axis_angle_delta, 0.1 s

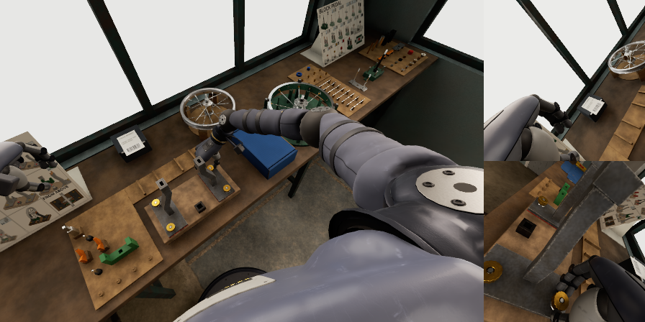R 555 -118 64, 0 0 -100, -3 100 0, 26, tips 15 26 124, 24 67 125, 6 66 126, -10 40 66, -22 39 60. L 501 238 380, 20 -6 -98, -94 25 -21, 33, tips 15 -23 124, 24 -71 126, 6 -71 126, -10 -40 66, -21 -39 60. Base. Head -27 57. Camera 113 -32 773, 49 -25 -84, -45 -89 0

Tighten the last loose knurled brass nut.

right position: 0.0 0.0 0.0; rotation: -0.49 -0.86 0.14 0.2; gripper: 2.0; thumb: 0.0 0.1 0.0; index: 0.0 -0.5 0.0; middle: 0.0 -0.6 0.0; ring: 0.0 0.0 0.0; little: 0.0 0.0 0.0
left position: 0.0 0.0 0.0; thumb: 0.0 0.0 0.0; index: 0.1 0.0 0.0; middle: 0.0 0.0 0.0; little: 0.0 0.0 0.0
base: 0.0 0.0 0.0
head: 0.1 0.0
